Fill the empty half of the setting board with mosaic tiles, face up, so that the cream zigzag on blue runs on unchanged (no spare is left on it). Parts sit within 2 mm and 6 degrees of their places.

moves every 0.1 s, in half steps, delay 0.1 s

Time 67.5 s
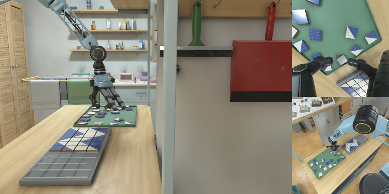C511 R444574562505600496577494436039t500468658i530624658m500530660r470624657e362420550

R526510609502520500500
R524512613502518500500
R524514611502518500500
R524516599502516500500
R521516585504512500500
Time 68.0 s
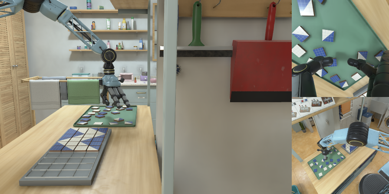C511 R451577594503600496564495423039t500468658i530624658m500530660r470624657e361440566

R516516567504508500500
R511516551502506500500
R508518536e501540514
R505520522
R504518508
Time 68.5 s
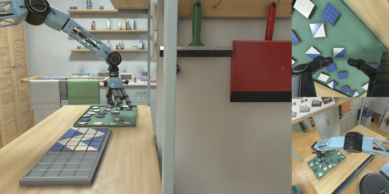C511 R454582606502600496560496420039t500468658i530624658m500530660r470624657e362452570

R500514500
R500510500
R500506500
hold
R500502498
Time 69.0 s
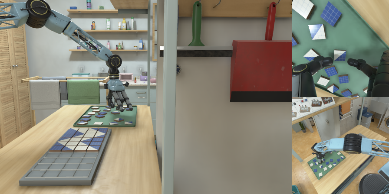C511 R454585606502600497560496420039t500468658i530624658m500530660r470624657e363454570

hold
R500500500
hold
hold
R500512500
R500524502500502500500
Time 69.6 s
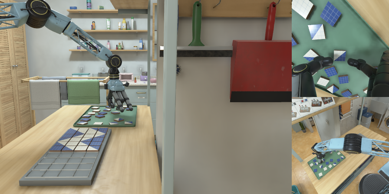C511 R454586607502600497560496420039t500468658i530624658m500530660r470624657e363455570

R500528502
R500520500
R500510500
R500504500
hold
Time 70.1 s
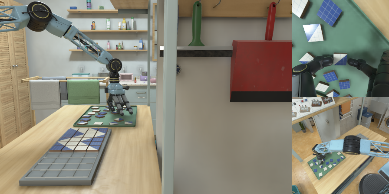C511 R454590607502600497559496420039t500468658i530624658m500530660r470624657e364458570

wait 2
Rt500504500m500497500
Rt500505500m500495500
Rt500505500
Rm500495500
Rt500499500m500499500
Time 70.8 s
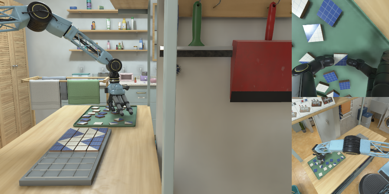C511 R454590607502600497559496420032t500471658i530624658m500527661r470624657e364458570

Rt500500499i500499501m500496498r500496504
Ri500495504r500493506
R500496498t500502499i500493506m500495498r500493506
R500492498i500494505m500496499r500493505
R500486500i500494505r500493505
R500482500i500496503r500493505
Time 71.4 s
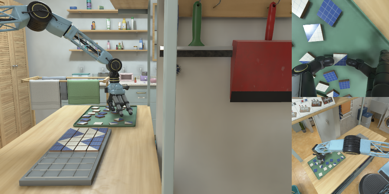C511 R454590607502600497559496420032t500470658i530618663m500526660r470617663e364458570

R500476500t500503499r500493505
R499470490500498500500
R499466474500496500500
R499466452500492500500
R500470430498488500500
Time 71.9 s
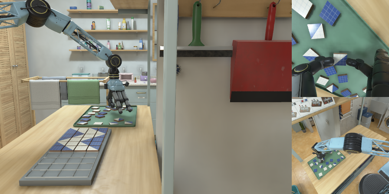C511 R454583604503600497561496421032t500471658i530611668m500526660r470608670e363449568

R499476410498486498500
R498480398498484498500
R498480390498482500500e510442459
R499484386498482500500
R500488388498482500500
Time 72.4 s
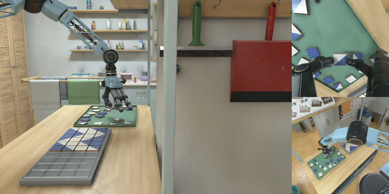C511 R454577581504600496571494429032t500471658i530611668m500526660r470608670e364436560

R499490386498480498500
R499490386498480498500
R497492386498480498500
R498492388498480500500
R500494388498480500500
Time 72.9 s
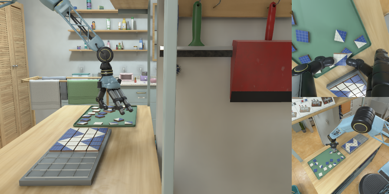C511 R453575549507600496583492445032t500471658i530611668m500526660r470608670e370421541

R499496386498480498500
R497496386498480498500
R497496386498478498500
R500498388500478498500
R497500386500480500500
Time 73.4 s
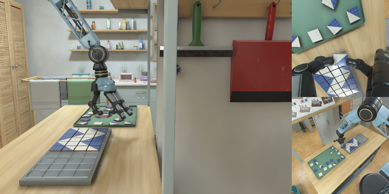C511 R453574519510599496592490463032t500471658i530611668m500526660r470608670e375414520

R499500386500480498500
R497500386498480498500
R497502386500480498500
R499504386500482498500
R499504386500482498500
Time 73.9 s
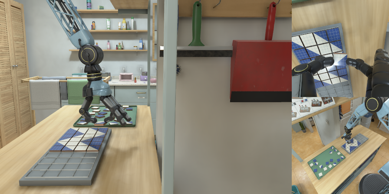C511 R453574489512599498597488481032t500471658i530611668m500526660r470608670e379411495

R498506388500482498500
R498508388500482498500e503504406
R498510392500484498500e503510412
R498512404500486498500
R500512422500490498500
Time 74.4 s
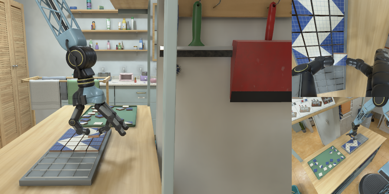C511 R452576463513599499599487496032t500471658i530611668m500526660r470608670e379411476

R498514438500494500500
R499516456
R500518470
R499518484500500498500
R500516494
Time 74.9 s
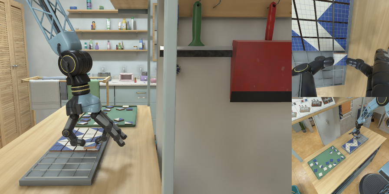C511 R452581448514599500599486501032t500471658i530611668m500526660r470608670e380416462

R500512500
R500508502
R500506500
hold
hold
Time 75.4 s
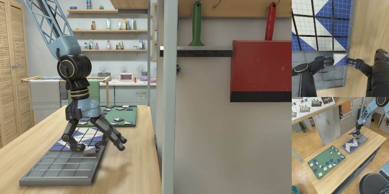C511 R452583447514599500599486501032t500471658i530611668m500526660r470608670e381417461

hold
hold
R500508502500498500500
R500514502
R500514502i500504497
R500508500
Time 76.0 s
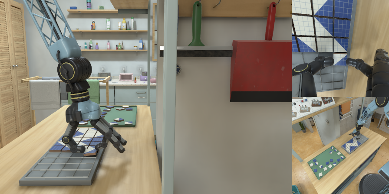C511 R452586447514599500599486502032t500471658i530611668m500526660r470608670e382419461

R500506500t500502499r500500499
Ri500504497r500501499
hold
hold
R500500500500500502500t500501500i500501499m500498500
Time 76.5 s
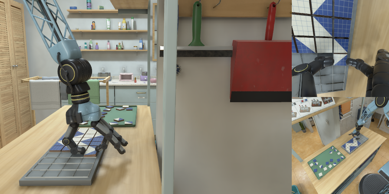C511 R452586447514599500599486502032t500471658i530614666m500526660r470609669e383420461

Rt500500499i500499501m500499500r500499501
R500500500500500502500t500499500m500501500
R498498500500500502500
R498498500500500502500t500498500m500502499
R500494500t500497500i500506495m500504500r500508495
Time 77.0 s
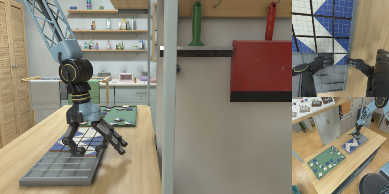C511 R452586447513599500599487502033t500470658i530613667m500527660r470608670e383420461

R500490500t500498500i500508493r500512491
R500484500i500509493r500511491
R500478500i500507494m500501500r500505496
R500472504i500505496r500506495
R495470520500496500500r500505496
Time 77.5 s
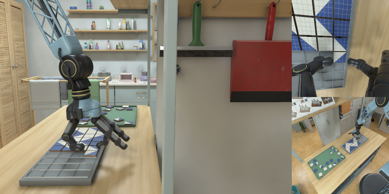C511 R452582447513599500599487502038t500468658i530622659m500530660r470617664e382418462

R492470541500492502500r500505496
R488474565500488502500r500505496
R485480585500486502500r500504496
R482486599500484502500
R480488605500482502500
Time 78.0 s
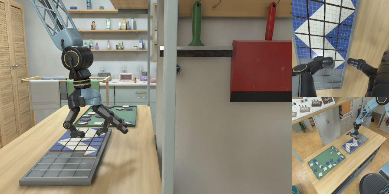C511 R449576463512599502599488511039t500468658i530625657m500530660r470623658e378411469

R480490609500480502500
R478492609498478502500
R480492609498478502500
R480494609500478502500
R480496607500478502500
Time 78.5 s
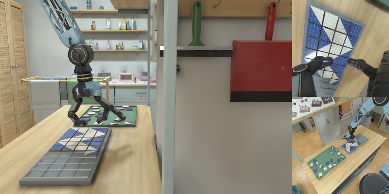C511 R444573494510599503594490532039t500468658i530624657m500530660r470624657e376406488

R480498607500478502500
R478498611500478502500
R478498611500478502500
R480498609500476502500
R480498609500476500500e488504565
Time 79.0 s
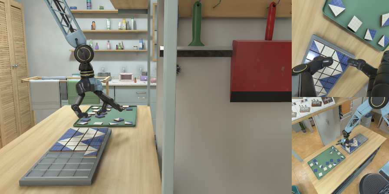C511 R439573520508600504587491548039t500468658i530624657m500530660r470624657e374406501

R480500609500476500500
R480500609500476502500
R480500607498476502500
R480502609498476500500
R478502611500476500500
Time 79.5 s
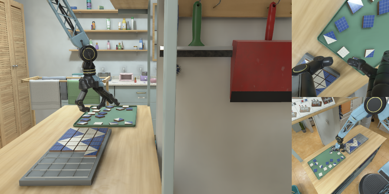C511 R433573552506600505573493568039t500468658i530624657m500530660r470624657e371408520

R478502609500476502500
R480502607500476502500
R480504609500476500500
R480504611500478500500
R478506609500478500500
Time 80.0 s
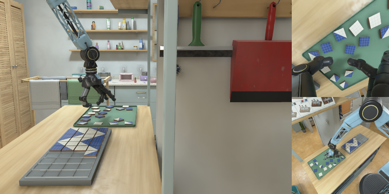C511 R428574581503600505556494582039t500468658i530624657m500530660r470624657e368414535

R480506609500478500500
R480506609500478500500
R478508609498480500500
R480510609498480500500
R480510609500480500500
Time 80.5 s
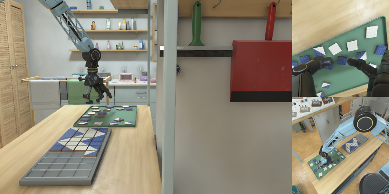C511 R423576607502600504541496591039t500468658i530624657m500530660r470624657e366421546

R480512605500482500500
R481512595500484500500
R483514585502488500500
R488516567502492498500
R491516551502494498500
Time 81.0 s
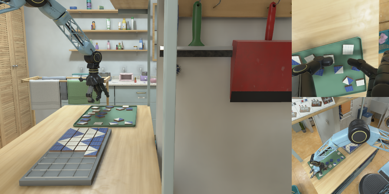C511 R418580634501600503527497596039t500468658i530624657m500530660r470624657e363436562

R492514535
R495516522
R499516510
R500514502
R500510498
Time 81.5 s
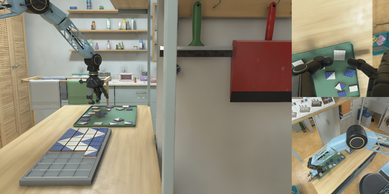C511 R417584640501600504526496597039t500468658i530624657m500530660r470625657e362441565

R500506498
R500504500
hold
hold
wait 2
R500512498
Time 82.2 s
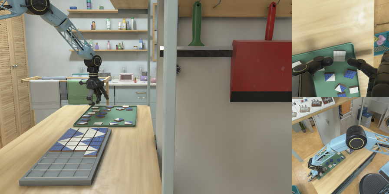C511 R417585640501600504526496597039t500468658i530624657m500530660r470625657e363442565

R500526496
R500528496
R502518498
R500510500
R500506500
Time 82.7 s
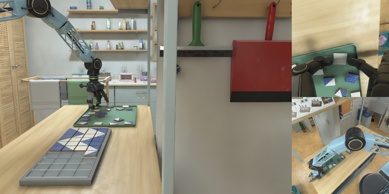C511 R417590639501600504526496597039t500468658i530624657m500530660r470625657e364446566

hold
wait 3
Rt500502500m500498500
Rt500505500m500495500
Rm500495500
Rt500504500m500495500
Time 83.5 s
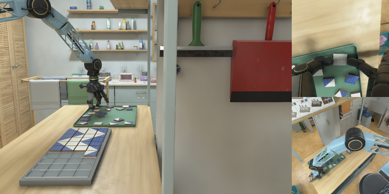C511 R417591639501600504526496597032t500471658i530624657m500527660r470625657e364446566

Rt500499500m500499499
Rt500501499i500498502m500496498r500497503
Ri500495505r500493506
R500498498t500502499i500493506m500496499r500493506
R500494498i500493506r500492506
R500488500i500494505r500492506
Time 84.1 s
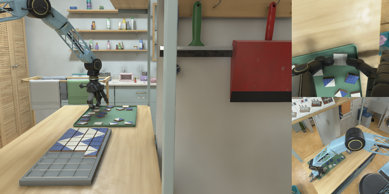C511 R417591639501600504526496597032t500471658i530619662m500526660r470618662e364446566

R500484500t500503499m500495498r500492506
R498478500r500492505
R500474496
R501468482
R506468464r500498501
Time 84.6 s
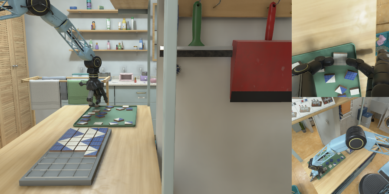C511 R417585639501600504526496597032t500471658i530614666m500526660r470607670e363441564

R509470439500498500500e504452470
R512474421500496500500
R512478403500496502500
R512482393500496502500
R514486389502496500500
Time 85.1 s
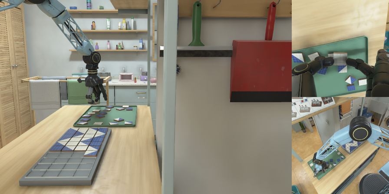C511 R420579620501600505523495597032t500471658i530614666m500526660r470606670e366427552

R514486389502496500500
R514488389500496500500
R516490389500496502500
R514492389500494502500
R516492389
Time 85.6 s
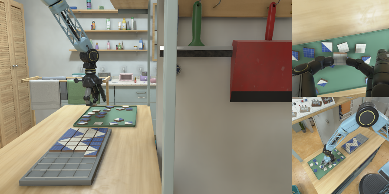C511 R423576591501600506519493598032t500471658i530614666m500526660r470606670e371416533

R514494387500496500500
R514494389502494500500
R514496389502494502500
R516496389502496502500
R514496387500496500500
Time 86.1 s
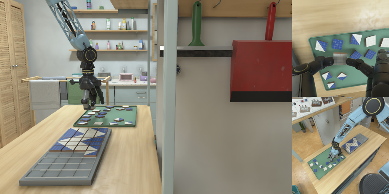C511 R427574561501600508514492599032t500471658i530614666m500526660r470606670e375410511

R514496389500494500500
R514498389502494500500
R516498387502496502500
R516498387502496502500
R514498389502494500500
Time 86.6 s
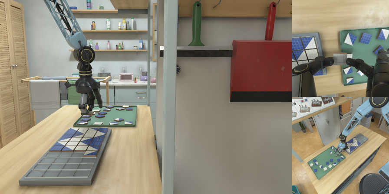C511 R431574532501600510510490599032t500471658i530614666m500526660r470606670e377408489

R514500389
R514500389502496500500
R514502389502496500500
R514504387502494500500e495508420
R514504389e494510422
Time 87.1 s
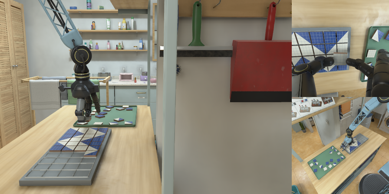C511 R434574506501599511505489599031t500471658i530614666m500526660r470606670e376408470

R514504389500496500500e491512418
R516504389502496500500e489516418
R514506389502496500500e489518420
R514508391502496500500e488522423
R514510391500496500500e488524425
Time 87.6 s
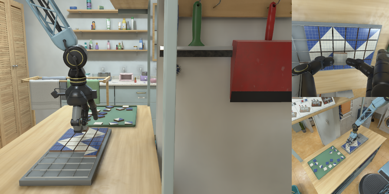C511 R438575477500599513501487599032t500471658i530614666m500526660r470606670e374411449

R512512399500496500500e488526433
R511512413e491524444
R508514433500498500500e494522458
R505514448e496520470
R506514464e499516480
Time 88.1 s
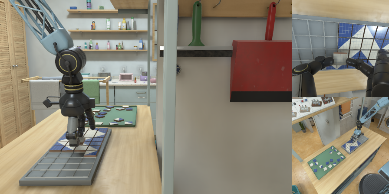C511 R440578453499599514498486599032t500471658i530614666m500526660r470606670e371418432

R503516478e503514488
R501516490e506512496
R502514496e506510500
R500510500e504506502
R500506500e504504500
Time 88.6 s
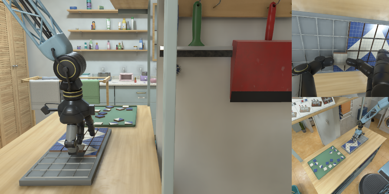C511 R441582447499599514498486599032t500471658i530614666m500526660r470606670e371422428

R498504502m500496499e502502500
Re502502500
R498502500
R500500500
hold
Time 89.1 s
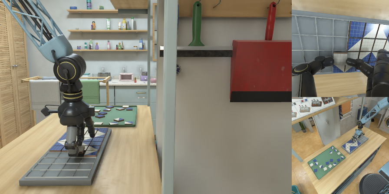C511 R441583447500599513498487599031t500471658i530614666m500526661r470606670e372422428

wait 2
R502506500
R502514500502502500500
R502516500r500501500
R500510498i500501499r500502499
R500504500m500497499
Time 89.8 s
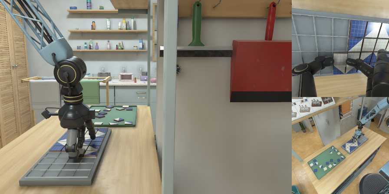C511 R442586447500599514499486599031t500471658i530614666m500526661r470606670e373425428

R500502500r500502499
Ri500503498
Ri500504497
Rt500502499r500501499
hold
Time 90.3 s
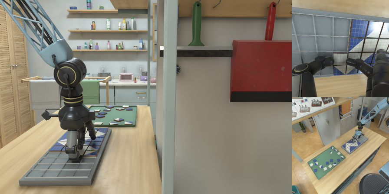C511 R442586447500599514499486599031t500471658i530614666m500526661r470609669e373425427

Rm500497499
R500500500498500500500t500501500i500501500m500499500
Rt500499500i500499500m500501500r500500501
R500500502498500500500i500499500
R498498500498500500500t500498500i500499501m500502500
R500496500t500496500i500503498m500504500r500504496
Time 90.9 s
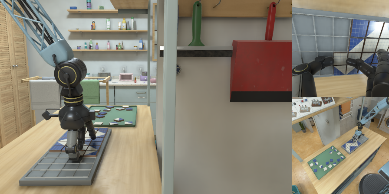C511 R442586447500599513499487599033t500470658i530613666m500526661r470611668e373424429

R500494500t500498500i500508494m500503499
R500490500i500509492r500507495
R500486500i500508493r500508494
R500478502r500515488
R498472504i500503497r500511491
